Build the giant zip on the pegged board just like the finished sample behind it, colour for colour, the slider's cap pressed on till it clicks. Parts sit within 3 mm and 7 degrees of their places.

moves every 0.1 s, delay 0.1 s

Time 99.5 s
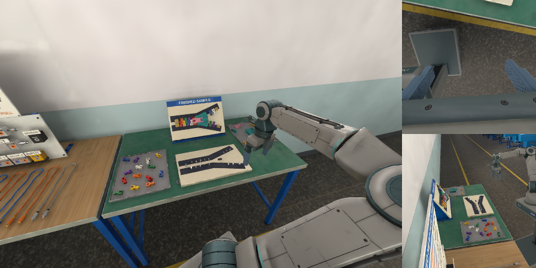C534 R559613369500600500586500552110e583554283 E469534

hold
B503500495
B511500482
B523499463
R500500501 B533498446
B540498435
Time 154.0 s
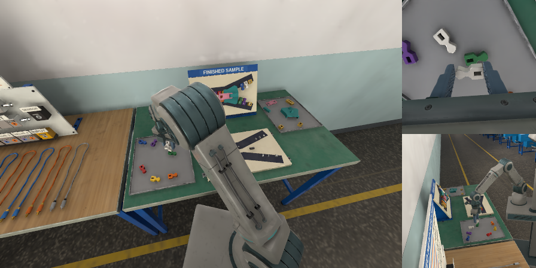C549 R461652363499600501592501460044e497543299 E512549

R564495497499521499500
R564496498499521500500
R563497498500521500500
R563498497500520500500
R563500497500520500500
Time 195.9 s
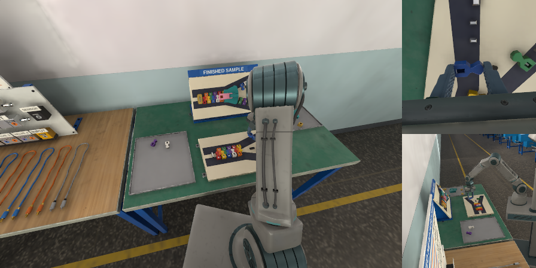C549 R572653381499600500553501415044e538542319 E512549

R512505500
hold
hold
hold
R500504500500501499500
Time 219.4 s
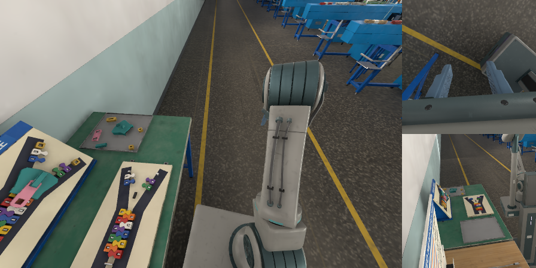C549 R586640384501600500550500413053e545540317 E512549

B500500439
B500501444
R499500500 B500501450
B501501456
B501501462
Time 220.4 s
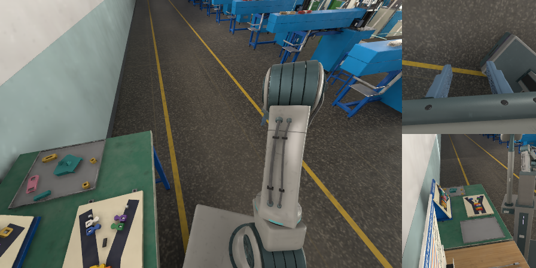C549 R586640384501600500550500413053e545540317 E512549

B508501506
B519501516
B533501526
R499501502 B544502531
B554502538
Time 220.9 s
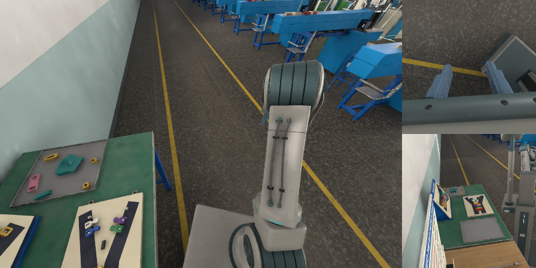C549 R586640385501600500550500414053e545540318 E512549

R499501501 B561502544
B566503549
B568503553
R499499500 B568503554
B565503551
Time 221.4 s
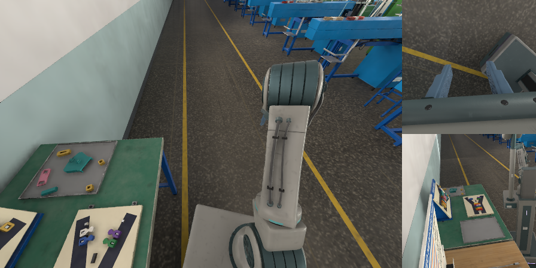C549 R585640384500600500550500414053e545541317 E512549

B560503548
B553502542
R500500499 B544502533
B533501525
B520501515
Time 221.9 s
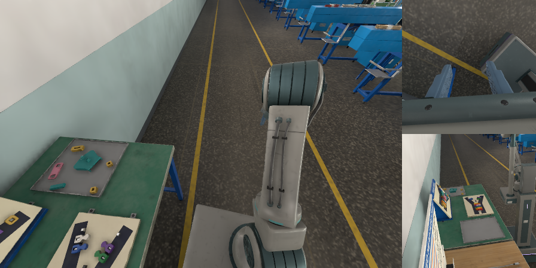C549 R585640384501600500550500414053e545540317 E512549

R501499498 B508500505
B502500504
B502500512
B506500522
B509501531
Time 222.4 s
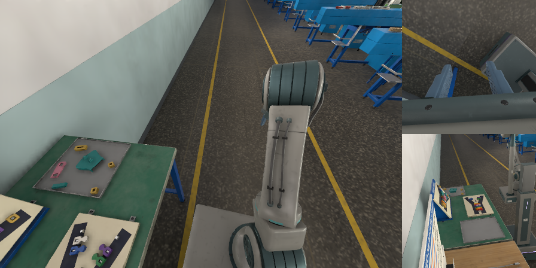C549 R586640384501600500550500414053e545540318 E512549

R499500501 B511501537
B513501543
B515501548
R499500500 B517501554
R499500500 B518501560
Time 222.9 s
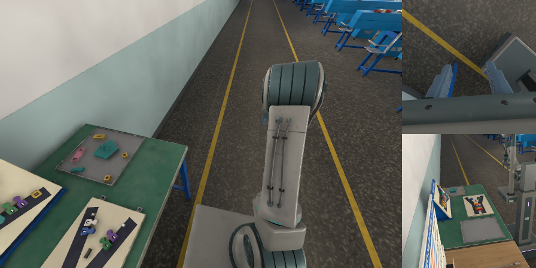C549 R586640384501600500550500414053e545540318 E512549

B520502566
B522502571
B523502575
B524502577
B525502581
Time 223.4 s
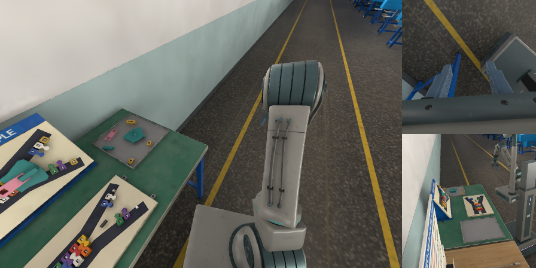C549 R585640384501600500550500414053e545540317 E512549

R499500500 B526502584
B526503586
B526503588
B526503587
B526503585
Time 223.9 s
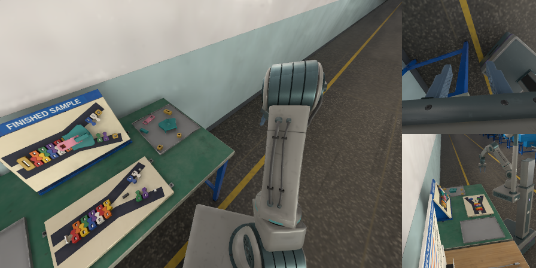C549 R585640384501600500550500414053e545540317 E512549

B526503584
B526503583
B525503579
B523502575
B522502570
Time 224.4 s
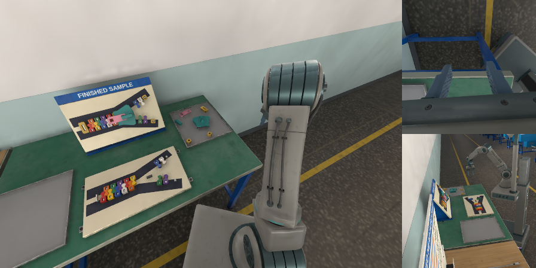C549 R585640384501600500550500414053e545540317 E512549

B520502567
B519502563
B517502557
R501499500 B516502551
B513502544
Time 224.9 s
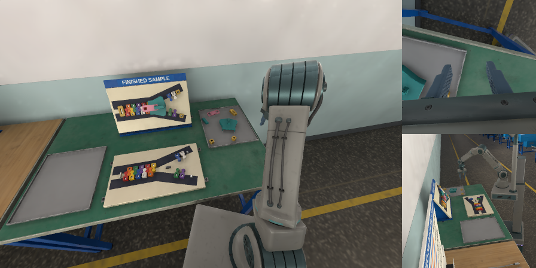C549 R585640384501600500550500414053e545540317 E512549

B511502537
R501500499 B509501530
B507501523
B504501515
R501500499 B502501508
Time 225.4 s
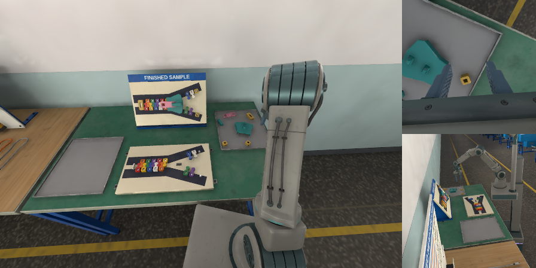C549 R586640384501600500550500414053e545540317 E512549

hold
hold
hold
R499498508500501499515 B500500500
R499497519501502497500
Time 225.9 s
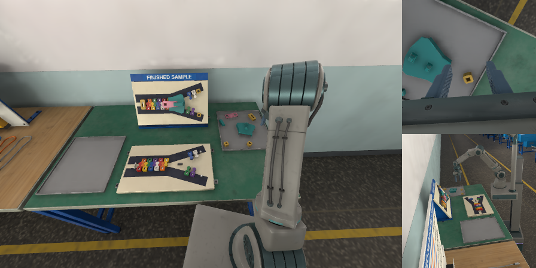C549 R586640384501600500550500414053e545540317 E512549

R498499536502504495500
R497501549503506493500
R496505559503507492500
R496508562504507491500
R497513562504507491500
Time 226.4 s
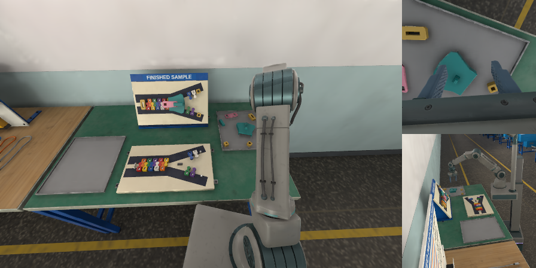C549 R584640404510599503543498410068e542551328 E512549

R496519560504507492500
R497529552504506493500
R498536540504504495500
R500533523503502497500
R501525509
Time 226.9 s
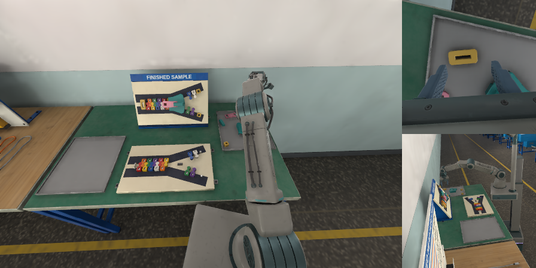C549 R582652431523597507533499406068e542577345 E512549

R501513501
hold
hold
R500500500
R500501500
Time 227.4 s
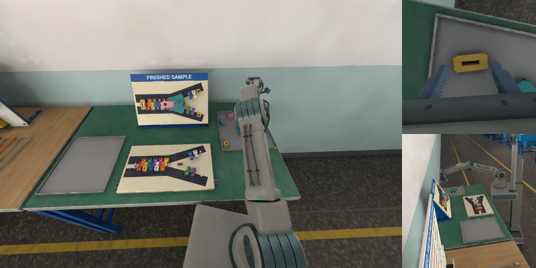C549 R582658434524597508533500405068e542582347 E512549

R501507499500499499500
R503513498
R504515499500499499500
R504513501
hold
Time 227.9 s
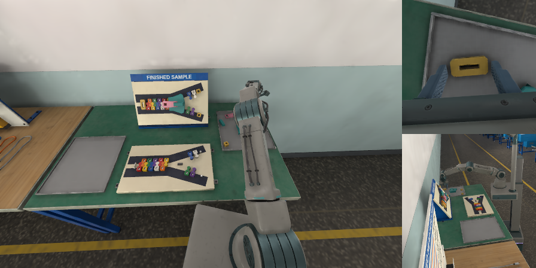C549 R583663433525596509534500406068e542583347 E512549

R501502500
hold
hold
R500500500500500500460
R500500500500500500460
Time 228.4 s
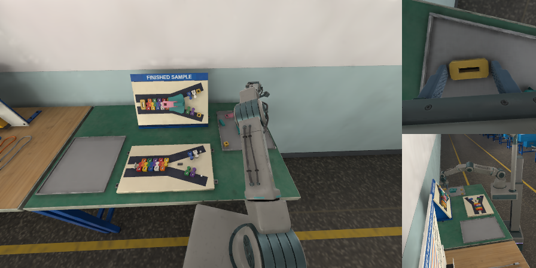C549 R584664433525596509534500406067e542585348 E512549

R500500500500500500460
R500500500500500500490
R500498500500500500490
R500491500500500500490
R498482499500499500500
R486473492500493500500
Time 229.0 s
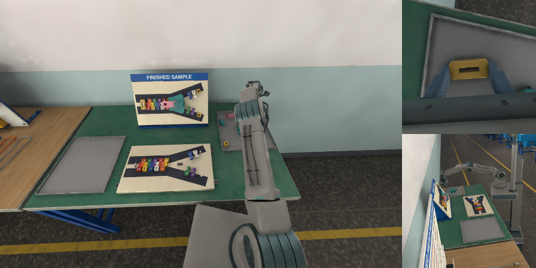C549 R583662433525596509534500406057e542584347 E512549

R471469485500486500500
R455473477500478500500
R446483472500474500500e467450468
R441491469500472500500
R440493469499471500500
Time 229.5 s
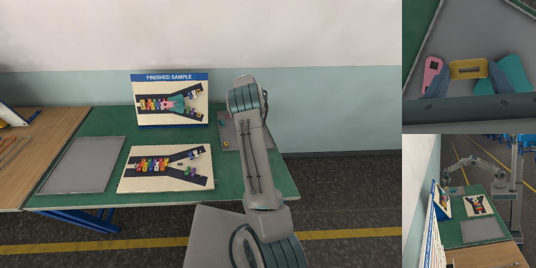C549 R564651423521596517563500422057e531563337 E512549

R440494468499471500500
R441494469500471500500
R440495468500471500500
R441496468499471500500
R441497468499471500500
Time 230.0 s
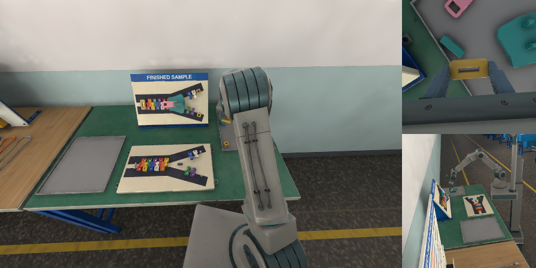C549 R534648407510596525593499464057e523545320 E512549

R440498468500471500500
R440498468500471500500
R440498468499471500500
R440499467499471500500
R441499467500471501500
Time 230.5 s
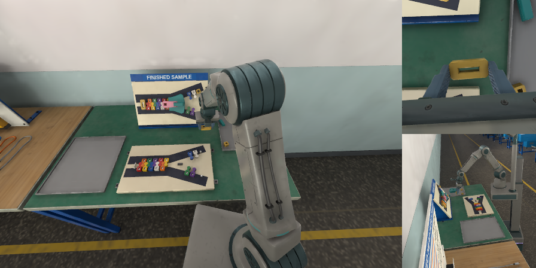C549 R503647390497596526599499515057e520537307 E512549

R440499467500471501500
R441499467499471500500
R440501467499471500500
R440501466500471500500
R441501466500471501500
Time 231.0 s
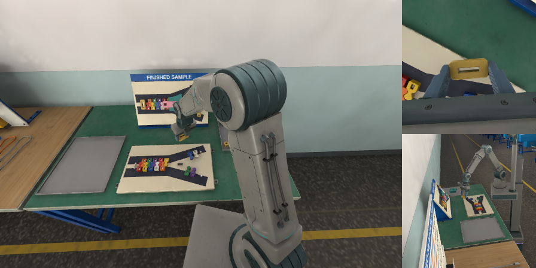C549 R472647373484597521578499563057e518534302 E512549

R441501466500471501500
R441503466499471500500
R441503466499471500500e480510503
R442504466500471500500e479512504
R442505466500471501500e478515507
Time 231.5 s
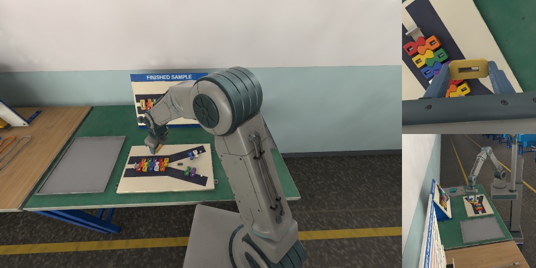C549 R442648355476597509536500593057e510538303 E512549

R445508467500472501500
R450510470499475501500
R467513480500483500500
R483515490500492500500
R496511498
